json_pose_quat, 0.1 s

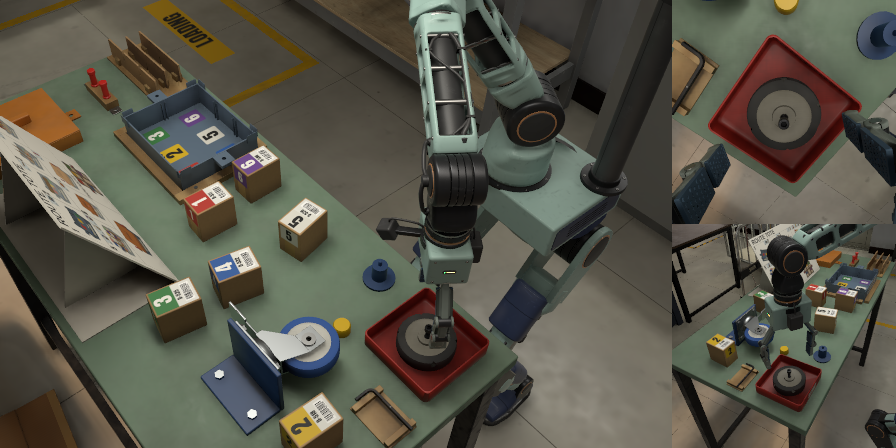R 432 182 119, 0 0 -100, -58 -81 0, 112. Base. Camera 943 583 1025, -41 -52 -75, -79 61 1
{"arm": {"position": [0.432, 0.182, 0.119], "rotation": [0.001, 0.952, -0.305, 0.000], "gripper": 0.112}, "base": [0.000, 0.000, 0.000]}

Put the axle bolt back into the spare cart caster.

{"arm": {"position": [0.432, 0.182, 0.104], "gripper": 0.072}}
